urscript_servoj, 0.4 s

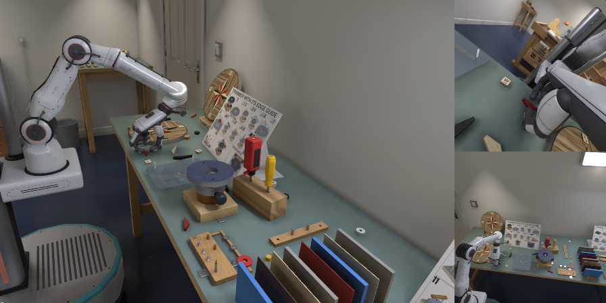R joints 12 25 96 -53 124 124, 452 -144 827, -9 0 -100, -99 -5 9, 11, tips 24 43 154, 25 90 156, 9 61 105, -14 57 94, -30 55 85. Torso joints 360. Base. Camera 141 -1448 1434, 44 80 -41, 89 -46 4
servoj([0.2098, 0.4394, 1.6741, -0.9312, 2.1701, 2.1587])
rq_move(234)
set_thumb([0.024, 0.043, 0.154])
set_index([0.025, 0.090, 0.156])
set_middle([0.009, 0.061, 0.105])
set_ring([-0.014, 0.057, 0.094])
set_little([-0.030, 0.055, 0.085])
set_torso([0.360])
set_base([0.000, 0.000, 0.0000])

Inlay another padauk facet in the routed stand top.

servoj([0.2080, 0.4396, 1.6731, -0.9311, 2.1718, 2.1594])
rq_move(242)
set_thumb([0.024, 0.047, 0.154])
set_index([0.025, 0.086, 0.156])
set_middle([0.009, 0.062, 0.105])
set_ring([-0.014, 0.057, 0.093])
